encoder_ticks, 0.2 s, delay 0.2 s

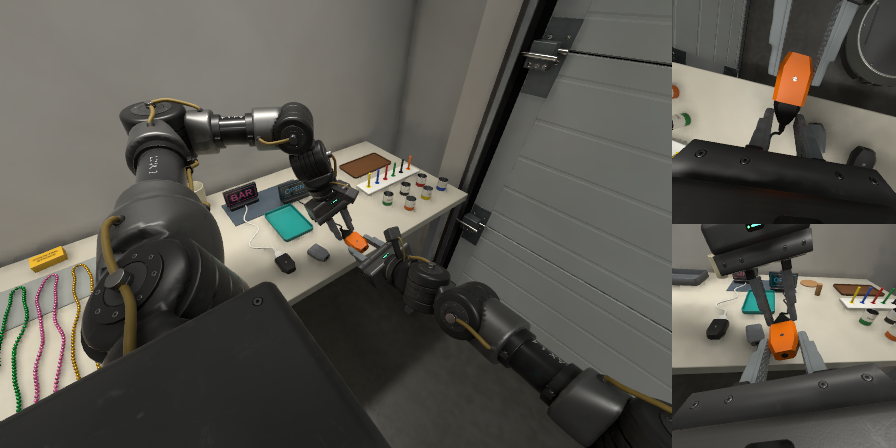R joints 67 -21 -97 65 -9 -8 -126, 430 407 890, 9 94 -32, 96 0 28, 39. L joints 110 84 -111 117 -67 4 -148, 430 473 892, 27 -23 -93, -96 -1 -27, 29. Torso joints 668. Camera 101 68 1372, 45 60 -66, 80 -60 0
2809,1804,949,2788,1941,1957,618,39,3301,3003,783,3380,1281,2097,369,29,668

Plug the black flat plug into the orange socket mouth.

2804,1799,948,2780,1950,1963,613,29,3294,2995,787,3402,1297,2098,391,0,668
